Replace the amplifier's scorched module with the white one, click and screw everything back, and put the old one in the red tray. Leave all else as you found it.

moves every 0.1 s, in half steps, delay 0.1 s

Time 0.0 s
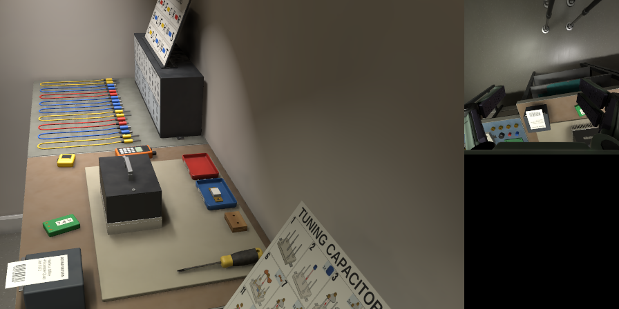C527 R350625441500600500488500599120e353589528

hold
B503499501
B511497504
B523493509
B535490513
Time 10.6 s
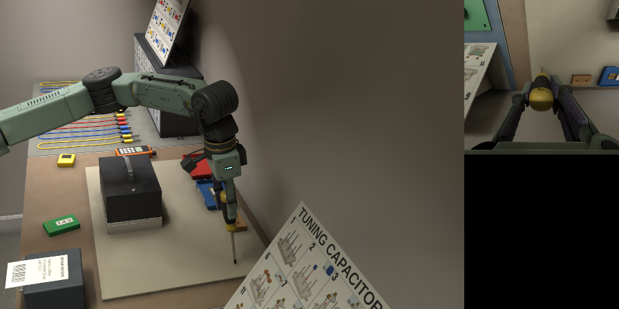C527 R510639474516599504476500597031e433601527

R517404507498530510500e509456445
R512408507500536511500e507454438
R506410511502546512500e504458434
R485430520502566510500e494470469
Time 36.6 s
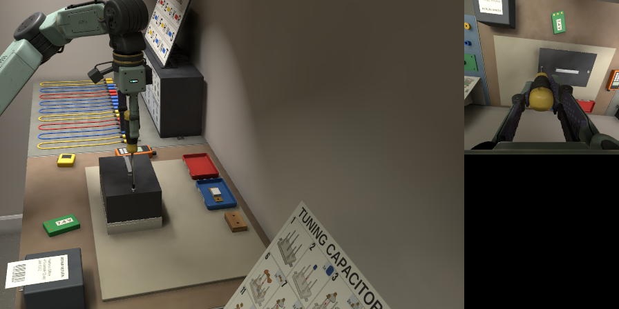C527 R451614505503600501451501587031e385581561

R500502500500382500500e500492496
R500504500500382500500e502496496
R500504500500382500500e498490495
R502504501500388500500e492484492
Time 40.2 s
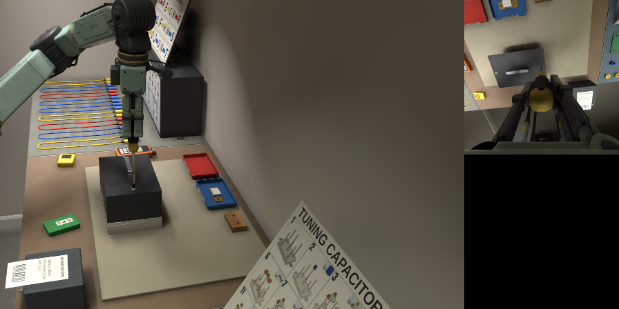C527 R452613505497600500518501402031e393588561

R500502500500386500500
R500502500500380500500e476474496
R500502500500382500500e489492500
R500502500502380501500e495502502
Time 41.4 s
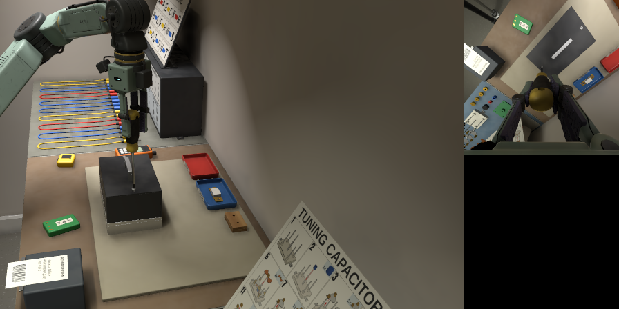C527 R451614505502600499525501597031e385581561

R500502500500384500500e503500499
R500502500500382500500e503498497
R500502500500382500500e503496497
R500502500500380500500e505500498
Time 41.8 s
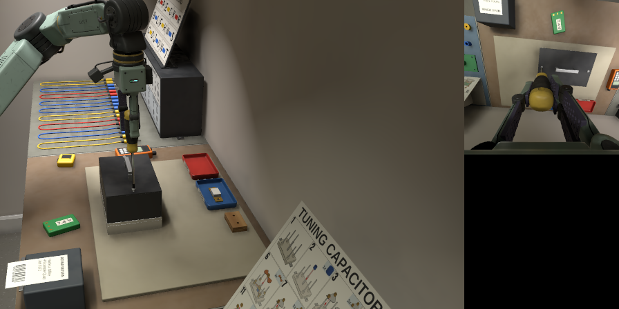C527 R451613505503600501441501581031e385581560

R500502500500382500500e508500497
R502502501500378500500e506498496
R502502501500380500500e497486492
R500504500500388500500e496490494
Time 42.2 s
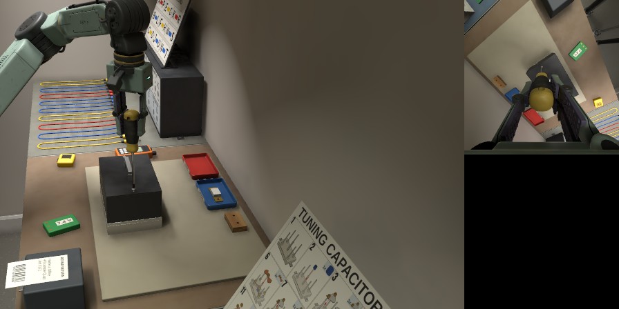C527 R452613505501600503400500505031e386579559

R500504500501432498500
R500504500500476500500
hold
hold
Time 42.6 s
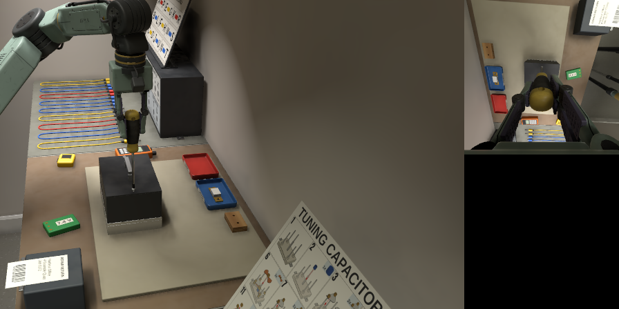C527 R451613505500600503407501463031e385578559

R502496501
R502488501500510500500
R500488500500550500500
R498494499500594500500
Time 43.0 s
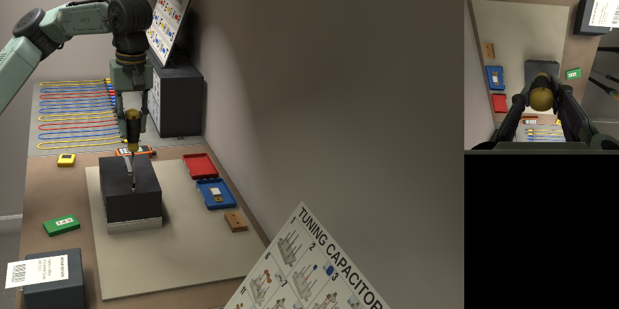C527 R452612505500600503405501470031e387580559

R500500500500616500500
R502500501500620500500e529546513
R500500500500620500500e508516506
R498500499502620501500e501506503
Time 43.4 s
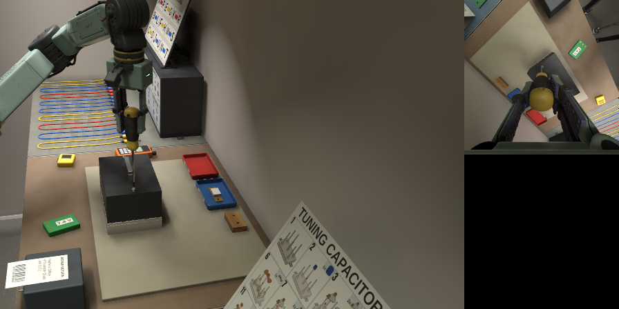C527 R452612505502600502415501552031e392589562

R500500500502618501500e499504502
R500500500499618502500e495500502
R500500500499618502500e497502503
R500500500500620500500e499504502
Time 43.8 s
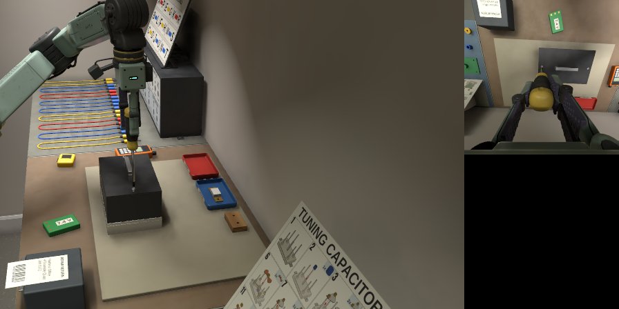C527 R451612505502600500487501599031e392590563

R500500500500620500500e504506502
R500498500500616500500e502502501
R500498500500616500500e498496499
R500500500500618500500e496492498
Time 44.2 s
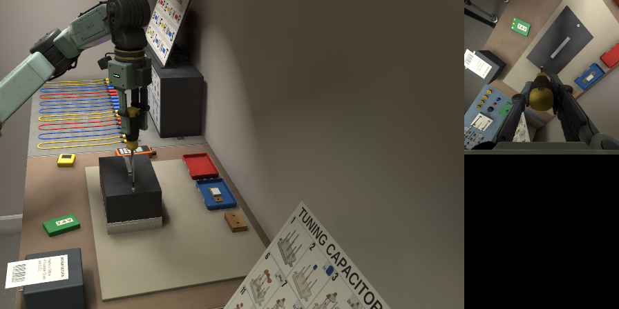C527 R451612505501600498569501572031e392590563

R500500500500620500500e505502498
R500500500500620500500e507504499
R502500501500618500500e502496496
R500498500500618500500e498488495
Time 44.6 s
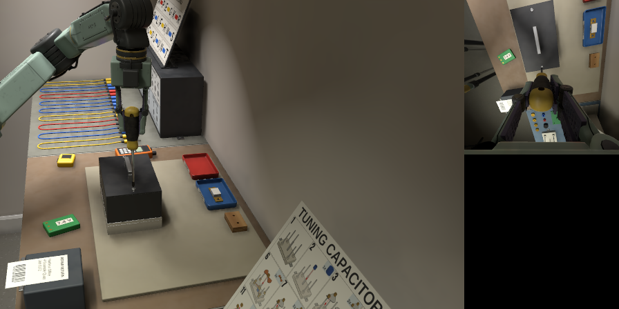C527 R452612505499600498600501490031e393590562

R500498500500618500500e503496497
R500500500500620500500e512508498
R500502500500618500500e516514498
R500502500500612500500e510508498
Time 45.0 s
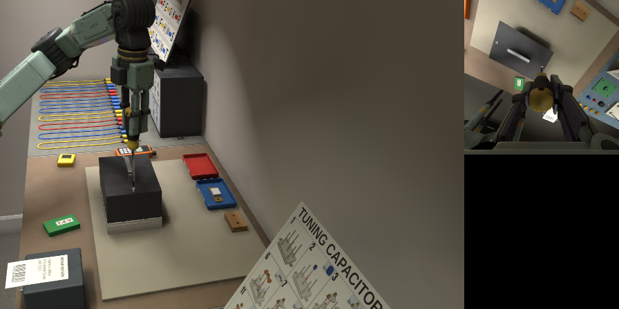C527 R452612505497600499555501416031e395591562

R500506500500568500500
R500512500500516500500e497500503
R500510500500454500500e478478501
R500504500500406500500e462456497
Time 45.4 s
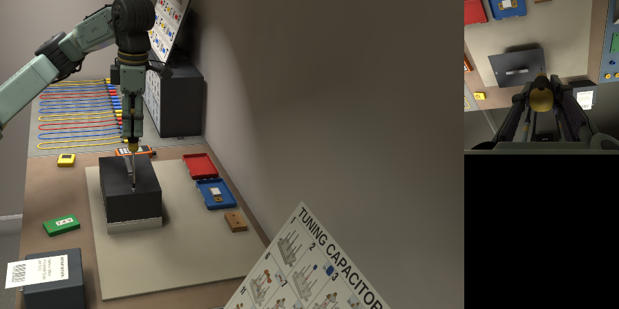C527 R452613505497600500518501402031e396592562

R500502500500388500500e456448492
R500502500500382500500e466462494
R500502500502382501500e477478497
R500502500500382500500e487492499
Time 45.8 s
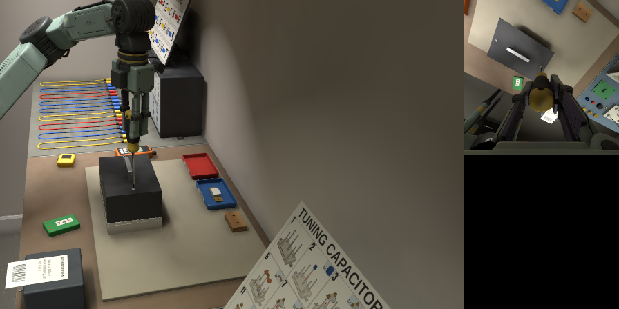C527 R452613505498600498582501442031e388583561

R500502500500384500500e494502504
R500502500500382500500e499508506
R500502500500384500500e502510505
R500502500500382500500e495500502
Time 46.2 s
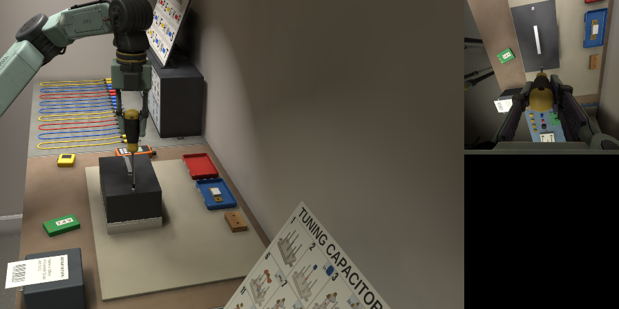C527 R452613505500600498593501537031e386582561

R500502500500382500500e494496499
R500502500500386500500e497500501
R500502500500384500500e502502501
R500502500500384500500e506506502
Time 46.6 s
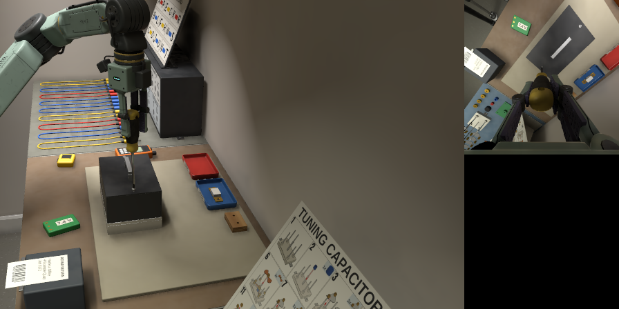C527 R451613505502600499530500595031e385582561

R500502500500384500500e503500499
R500502500500382500500e500494496
R500502500500384500500e502496496
R500502500500384500500e505500498
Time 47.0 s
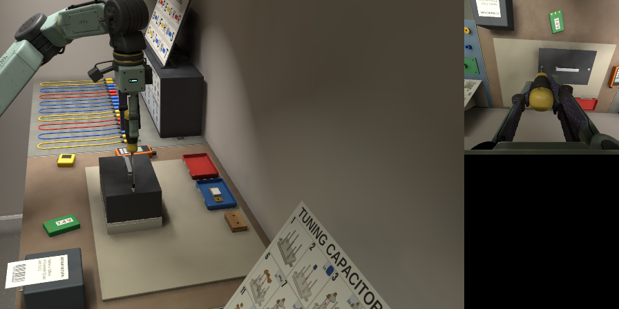C527 R451613505503600501446501584031e385581561

R502502501500382500500e502494496
R502502501500382500500e503496497
R500502500500382500500e507504499
R500502500500392500500
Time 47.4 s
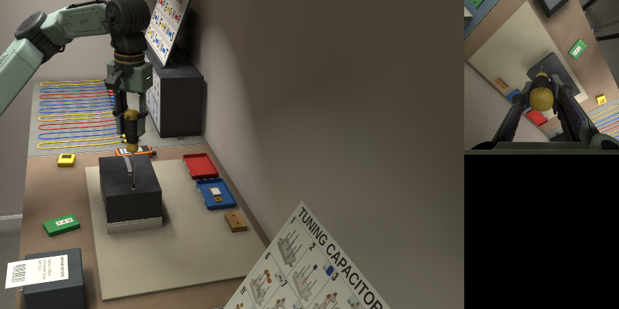C527 R451613505501600503401500512031e386581560

R500502500500432500500
hold
hold
R502502501500500500500
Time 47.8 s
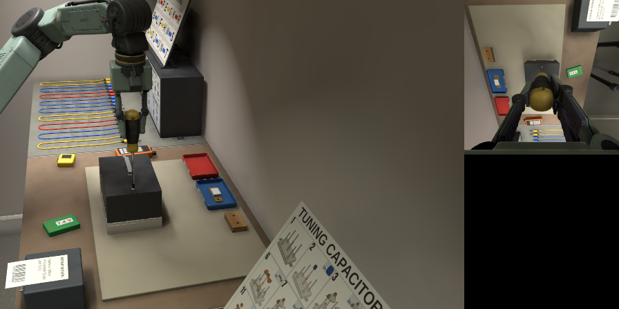C527 R451613505500600503404501471031e385578559

hold
R500492500
R500484500
R500478500
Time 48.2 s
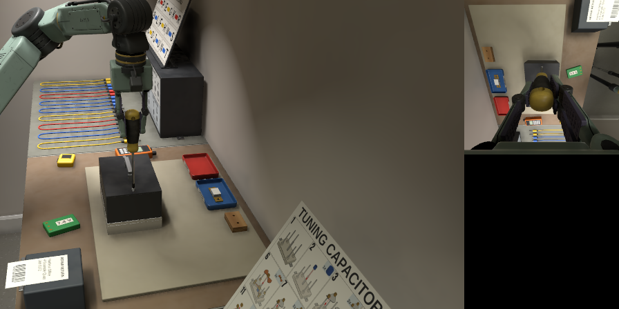C527 R451612505500600503404500470031e385577558

R501478498500508500500
R500486500500546500500
R501494503500586500500
R506500511500604500500
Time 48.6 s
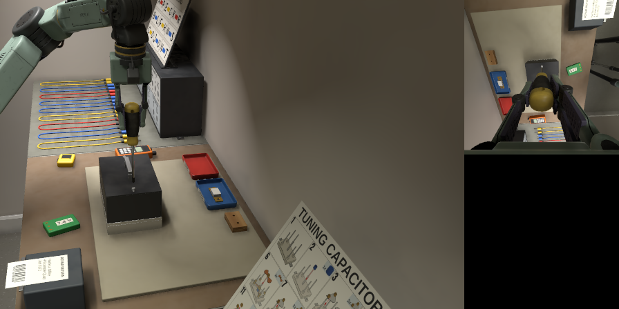C527 R451609505501600503400501494031e388582559

R513500521500604500500e531548514
R517500527502606501500e513528510
R518500529502608501500e495506507
R517500531500606500500e489500506
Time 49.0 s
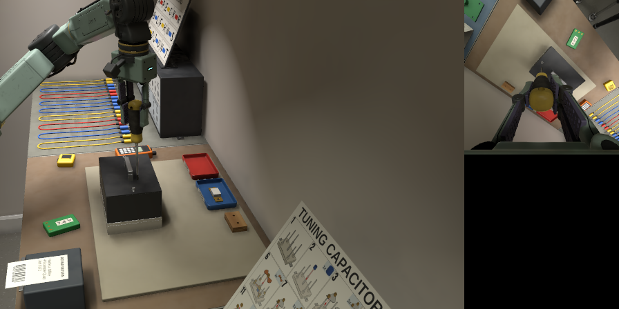C527 R454609510502600502425501567031e392589562

R516498533500608500500e491504507
R514500534500606500500e491502505
R510500537500604500500e484498506
R499500548500606500500e476500511
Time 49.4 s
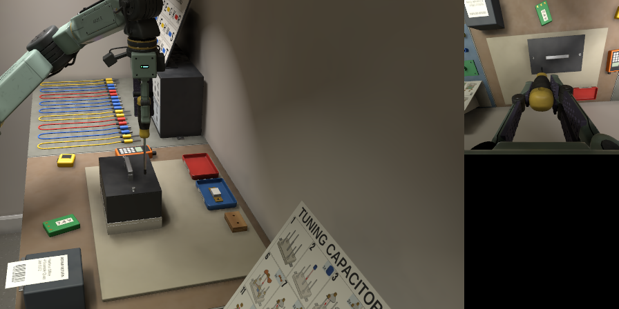C527 R458609517502600499497501600031e389589563

R487498555501606498500e461496514
R481498559501604498500e461500516
R481498559502604501500e466504514
R482500562502610501500e470508513
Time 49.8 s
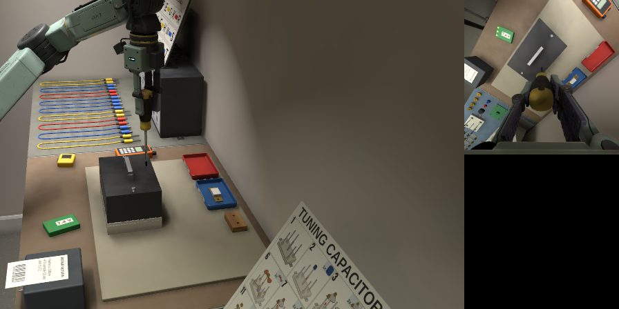C527 R455609529502600498569501572031e381590567

R482500557500606500500e469502511
R476500546500606500500e466496509
R472502536502606501500e465494506
R467504525502608501500e463494506
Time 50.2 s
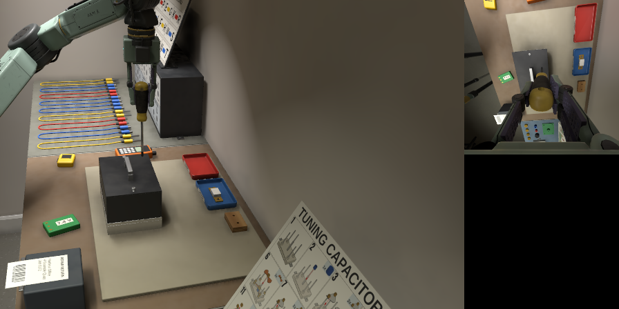C527 R450609541499600497600501500031e374590569

R466504518500606500500e463496506
R463504515500606500500e463498506
R464504513499604502500e465500505
R464504513499608502500e463500504
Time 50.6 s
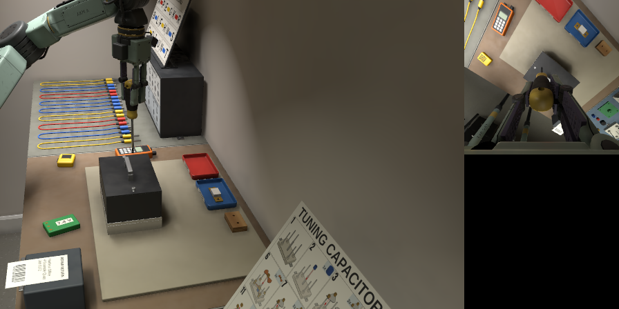C527 R442610545498600499570501428031e366589570

R466504514500600500500e463500504
R477502508500564500500e477500503
Re496500500
hold
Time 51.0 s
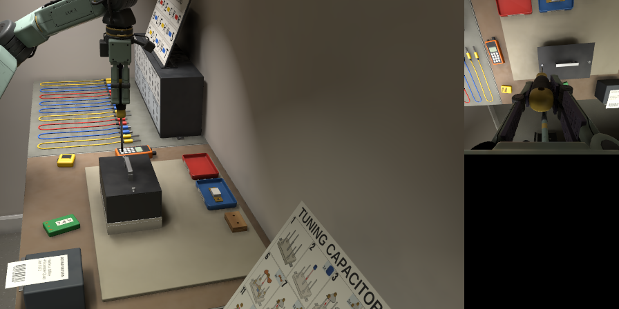C527 R436611547498600500520501402031e361590571

R502500501
R502500501500506500500
R506508501500532500500e507506503
R513516501500552500500e512508503
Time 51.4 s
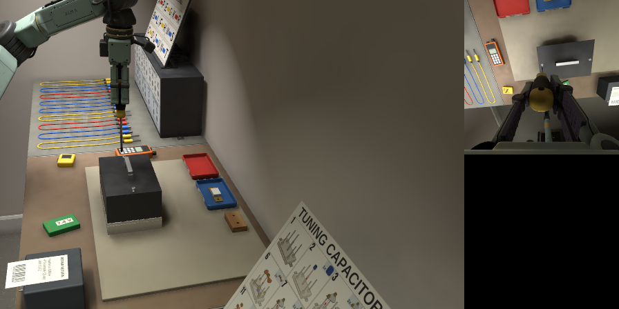C527 R437611547497600500514501401031e362590571

R509518500500538500500e507510503
R503516499500506500500
R500508500500454500500e487484494
R500504500500408500500e474462484
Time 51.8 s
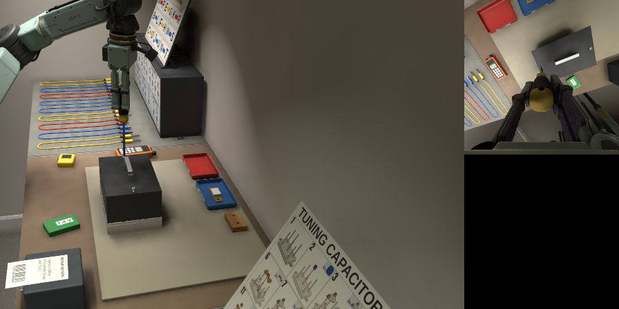C527 R438614547497600501498501400031e361590571

R500504500500388500500
R500502500500386500500e488486493
R500502500500386500500e497504501
R500502500500386500500e498506504
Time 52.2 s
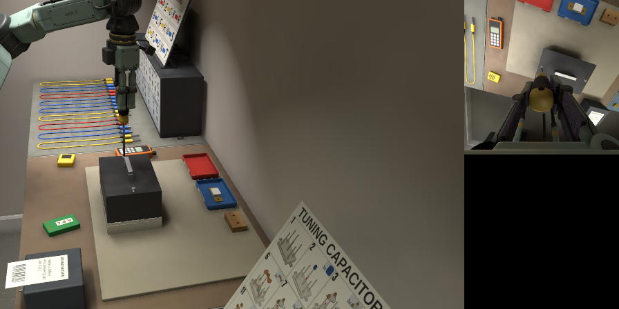C527 R438614547498600499573501432031e358586569

R500502500500386500500e495502502
R500502500500384500500e493500501
R500502500500386500500e493504501
R500502500500386500500e497508503
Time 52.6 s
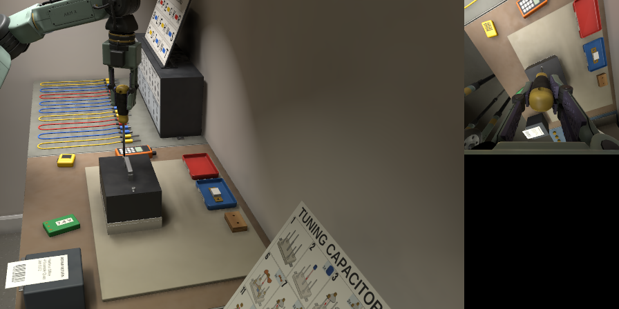C527 R438614547499600498599501511031e357586569

R500502500500384500500e497506503
R500502500500384500500e493502501
R500502500500382500500e495502502
R500502500500388500500e498506504
